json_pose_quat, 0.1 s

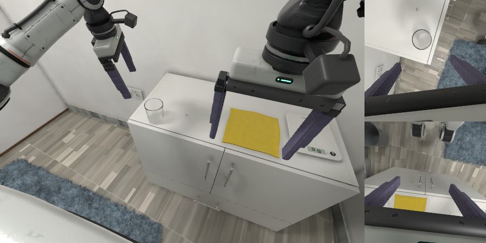R 372 -26 1033, 0 0 -100, 0 100 0, 128. L 549 379 966, 18 -7 -98, -91 -40 -14, 128. Camera 144 28 1296, 64 24 -73, 35 -94 0
{"right": {"position": [0.372, -0.026, 1.033], "rotation": [0.000, 0.000, 1.000, 0.000], "gripper": 0.128}, "left": {"position": [0.549, 0.379, 0.966], "rotation": [0.020, -0.831, 0.548, -0.093], "gripper": 0.128}}

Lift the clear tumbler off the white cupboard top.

{"right": {"position": [0.372, -0.026, 1.025]}, "left": {"position": [0.549, 0.379, 0.958]}}
